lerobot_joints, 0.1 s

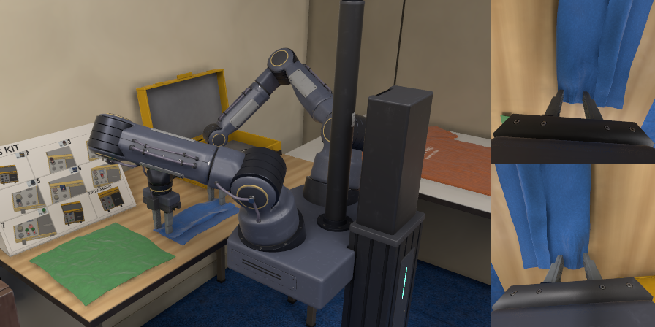R joints 13 62 27 97 -67 49 -32, 475 -120 15, 0 0 -100, 100 1 0, 37. L joints 23 68 42 98 -79 60 -27, 475 122 15, 0 0 -100, -100 -1 0, 37. Torso joints 528. Base. Camera -553 1018 778, 58 -72 -38, -78 -62 0
{"right_j1.pos": 12.9, "right_j2.pos": 62.0, "right_j3.pos": 27.1, "right_j4.pos": 97.4, "right_j5.pos": -67.5, "right_j6.pos": 48.8, "right_j7.pos": -31.9, "right_grip.pos": 34, "left_j1.pos": 23.2, "left_j2.pos": 68.0, "left_j3.pos": 41.8, "left_j4.pos": 97.7, "left_j5.pos": -79.4, "left_j6.pos": 59.8, "left_j7.pos": -27.0, "left_grip.pos": 34, "t1.pos": 527.9, "forward.pos": 0.0, "left.pos": 0.0, "turn_left.pos": 0.0}

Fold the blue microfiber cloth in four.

{"right_j1.pos": 12.9, "right_j2.pos": 62.2, "right_j3.pos": 27.0, "right_j4.pos": 97.5, "right_j5.pos": -67.6, "right_j6.pos": 48.7, "right_j7.pos": -31.8, "right_grip.pos": 34, "left_j1.pos": 23.2, "left_j2.pos": 68.1, "left_j3.pos": 41.7, "left_j4.pos": 97.7, "left_j5.pos": -79.5, "left_j6.pos": 59.7, "left_j7.pos": -26.9, "left_grip.pos": 33, "t1.pos": 527.5, "forward.pos": 0.1, "left.pos": 0.0, "turn_left.pos": 0.0}
